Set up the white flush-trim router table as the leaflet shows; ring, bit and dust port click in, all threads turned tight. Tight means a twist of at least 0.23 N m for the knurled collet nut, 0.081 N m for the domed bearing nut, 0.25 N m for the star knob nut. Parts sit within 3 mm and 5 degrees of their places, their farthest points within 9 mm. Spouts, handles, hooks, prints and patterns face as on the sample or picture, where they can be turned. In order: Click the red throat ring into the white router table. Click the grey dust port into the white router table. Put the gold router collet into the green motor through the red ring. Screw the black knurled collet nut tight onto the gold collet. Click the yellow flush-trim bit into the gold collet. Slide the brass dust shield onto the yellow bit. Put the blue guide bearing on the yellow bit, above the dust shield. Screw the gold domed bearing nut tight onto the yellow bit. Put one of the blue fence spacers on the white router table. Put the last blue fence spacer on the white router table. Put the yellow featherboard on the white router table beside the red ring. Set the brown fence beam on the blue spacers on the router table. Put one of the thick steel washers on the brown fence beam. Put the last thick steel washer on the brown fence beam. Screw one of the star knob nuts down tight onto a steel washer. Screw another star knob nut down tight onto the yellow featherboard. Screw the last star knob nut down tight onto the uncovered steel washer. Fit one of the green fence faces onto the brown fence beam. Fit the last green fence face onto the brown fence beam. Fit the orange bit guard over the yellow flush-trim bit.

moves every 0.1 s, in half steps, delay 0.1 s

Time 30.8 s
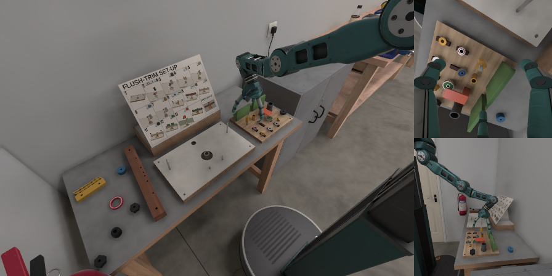C547 R547660452500600500442500581148t500416653i573542653m427542653e561578410

hold
R492494518510498504500t500506500i495497500m505497500
R482486545524496510500t500512500i490494500m510494500
R473474562531500515500t500511500i490494500m510494500
R467460564532506516500t500509500i491495500m509495500
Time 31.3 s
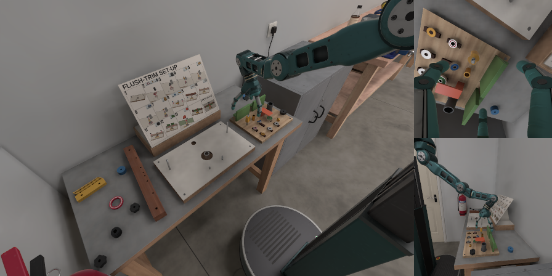C547 R542656462492598516442482579128t500428653i562536653m438536653e562582408

R468456553525526518500t500506500i491495500m509495500
R467464535515552519500t500505500i497498500m503498500
R467470520504570521500t500505500i497498500m503498500
R467470509497574523500t500499500i494497500m506497500
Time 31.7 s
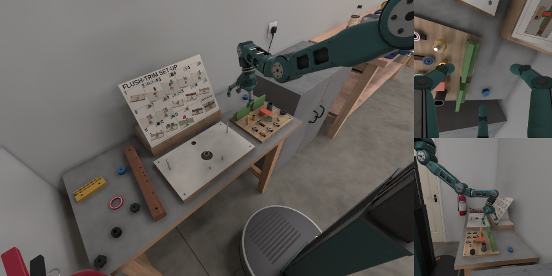C547 R535648469488595529480469593114t500435653i557533653m443533653e563582408

R470468498492574521500t500512501i477486499m523486499
R473470489487574518500t500501500i499500500m501500500
R479468481481572518500t500510500i493496500m507496500
R482466476478570518500t500496499i511506500m489506500
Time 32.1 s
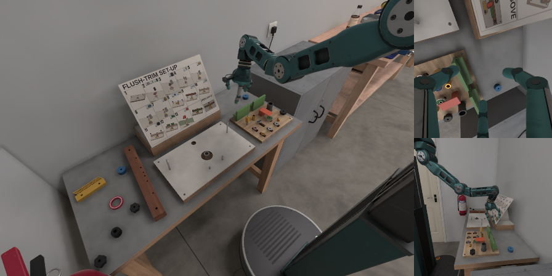C547 R530642467490596526528477593097t500440653i547527653m453527653e565584407

R490466466477566514500t500497499
R497464462477564511500
R508466456477560508500
R517466454480558505500
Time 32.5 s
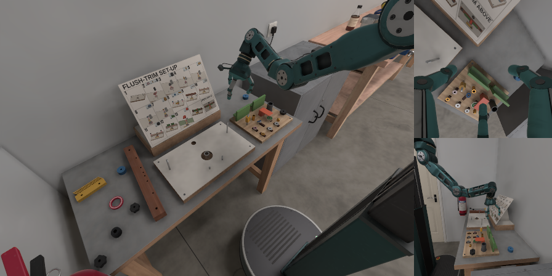C547 R530634458492599513572497569109t500437652i554531653m446531653e569590403

R525468451480556502500
R530472450482554498500
R532474450483552494500
R535476450486554491500
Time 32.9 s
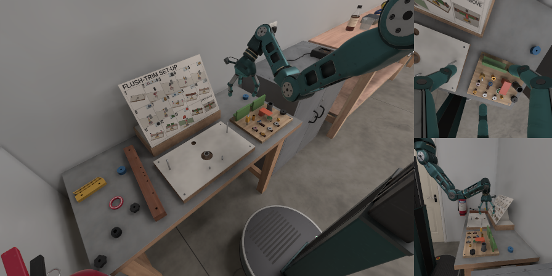C547 R535628448496600505591502541109t500437652i554531653m446531653e573597395

R531476457489556494500
R522476468493554496500
R515480478497544497500
R507486487499534499500
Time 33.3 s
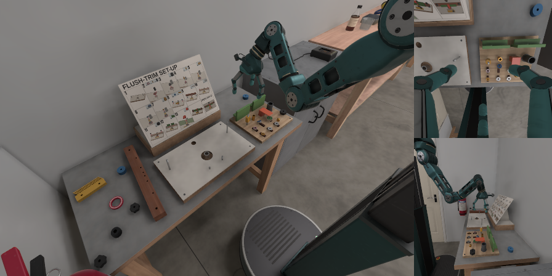C547 R541623441500600501600500504109t500437652i554531653m446531653e575602389

R503492494500520500500
R501498499500508500500
hold
hold
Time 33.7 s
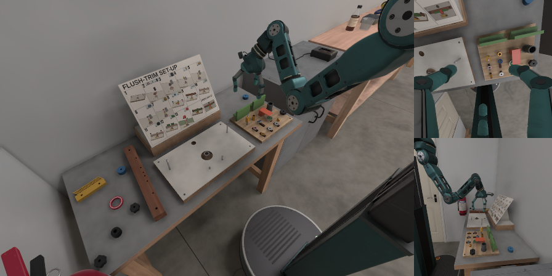C547 R541623440500600500600500495109t500437652i554531653m446531653e576602388

hold
B501500502
B503500509
B506500519
B510500529
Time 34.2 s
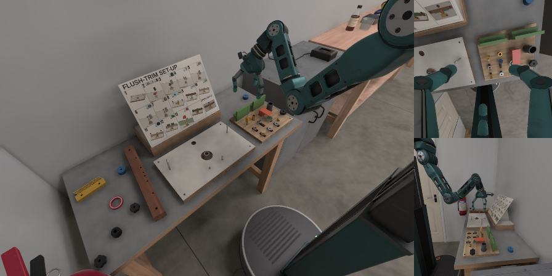C547 R538622440500600500600500498109t500437652i554531653m446531653e574602388

R496500501 B513500538
B516501546
B519501554
R499500498 B521501561
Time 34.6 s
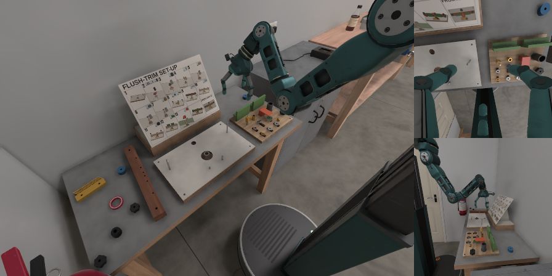C547 R520622436500600500599500511109t500437652i554531653m446531653e562602389

B523501566
B525502572
R497500499 B527502578
B528502580
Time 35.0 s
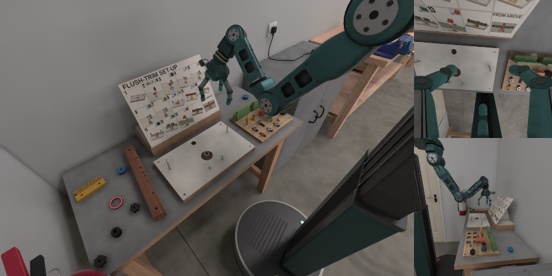C547 R493622424500600500595500531109t500437652i554531653m446531653e544602387

B529502582
R499500498 B529502584
B529503585
B529503584
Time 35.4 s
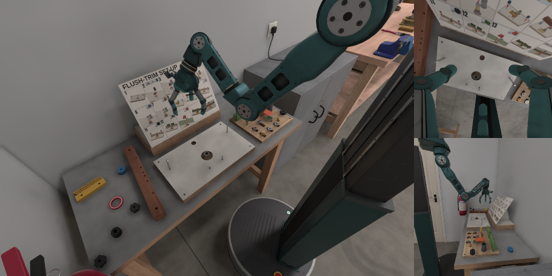C547 R464623404500600500585500553109t500437652i554531653m446531653e523602380

B529502581
B528502576
B526502574
B524502570
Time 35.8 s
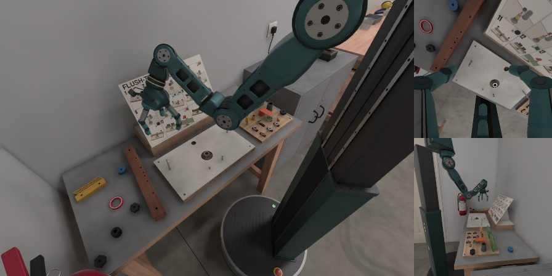C547 R445623382500600500572500569109t500437652i554531653m446531653e505602370

B522502563
B520502556
B517501548
B514501540
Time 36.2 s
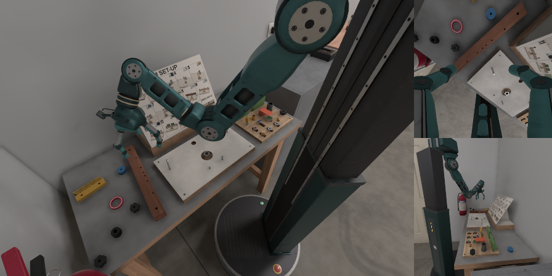C547 R431623357500600500557500582109t500437652i554531653m446531653e494602359

R501500502 B511501532
B508501523
B504501514
R503498503
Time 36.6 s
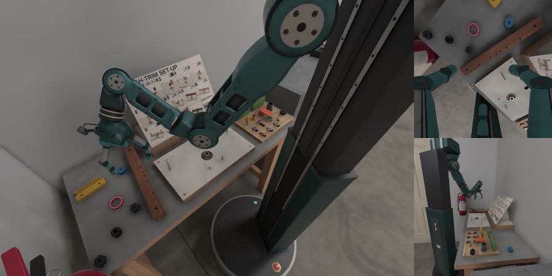C547 R428623348500600500551500586109t500437652i554531653m446531653e490602354

hold
hold
R500500500
hold
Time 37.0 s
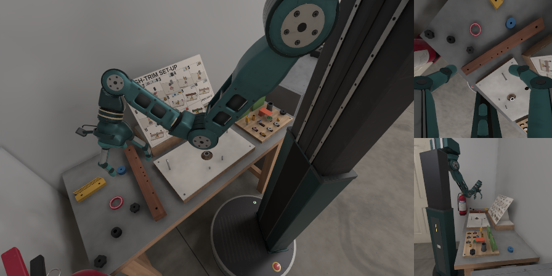C547 R428622348500600500551500586109t500437652i554531653m446531653e491602354

hold
hold
hold
B500500500
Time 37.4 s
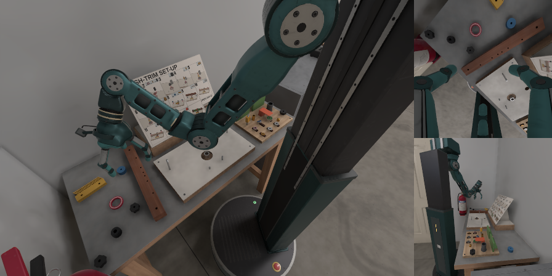C547 R428623348500600500551500586109t500437652i554531653m446531653e491602354

R500506500e500506500
R500520500e500520500
R500538500e502536501
R500550500e504544499
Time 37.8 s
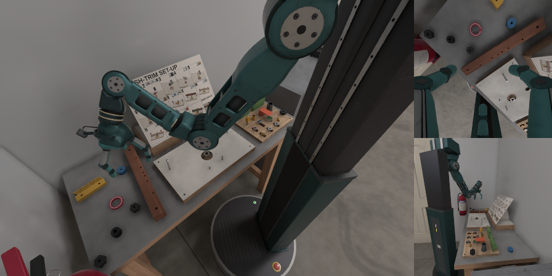C547 R428625348500600500551500586109t500437652i554531653m446531653e491606354

R500552500e504544499
R500544500e502542501
R500538500e498540499
R500528500e493538502
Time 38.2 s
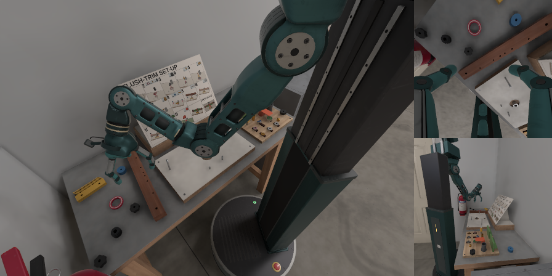C547 R428636348500600500551500586109t500437652i554531653m446531653e491615354

Re493522502
hold
hold
hold
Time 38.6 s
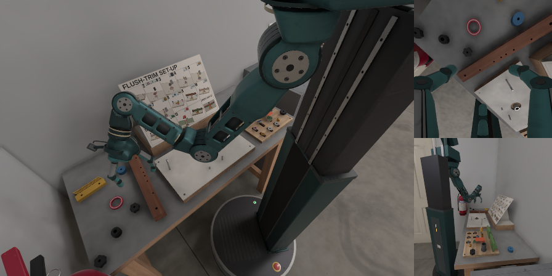C547 R428638348500600500551500586109t500437652i554531653m446531653e490618354

hold
E497500
E479500
E449500
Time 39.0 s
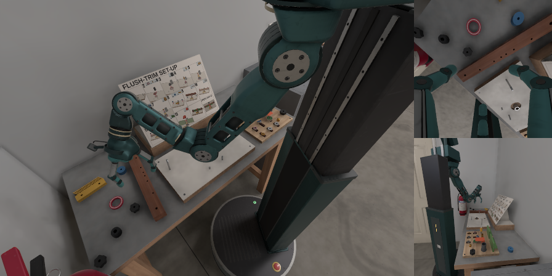C547 R428638348500600500551500586109t500437652i554531653m446531653e491618354

E414500
E389500
E381500
E393500
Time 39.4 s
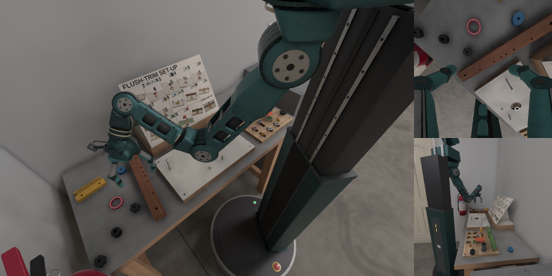C547 R428638348500600500551500586109t500437652i554531653m446531653e491618354

E422500
hold
hold
hold
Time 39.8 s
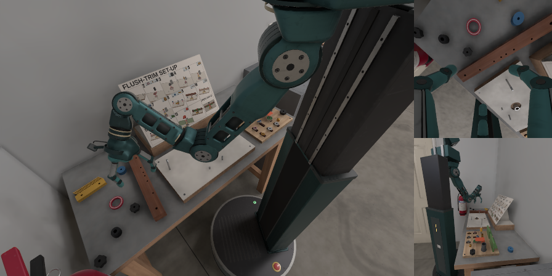C547 R428638348500600500551500586109t500437652i554531653m446531653e491618354

hold
hold
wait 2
R493508498500504500500t500508500i497498499m503498499
R483518496500510500500t500514500i492495499m508495499
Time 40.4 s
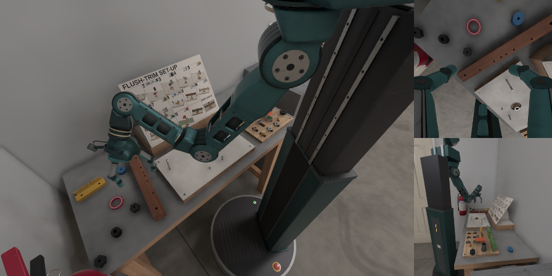C547 R427639348500600500552500585104t500441652i552530653m448530653e491618354

R471530492500518500500i491495500m509495500
R462540489500524500500i489494500m511494500
R457546489500528500500i489494500m511494500
R455550487501532502500t500503500i490494500m510494500
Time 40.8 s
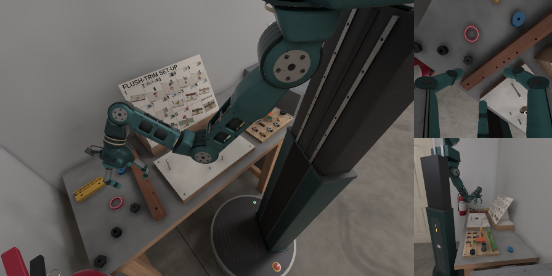C547 R420647346501600500565500576081t500450652i542524652m458524652e490618352

R452552486501534502500t500508500i490494500m510494500
R450552487501534502500t500512500i496498500m504498500
R448552488501534502500t500510500i496497500m504497500
R447552486501534502500t500508498i488493497m512493497
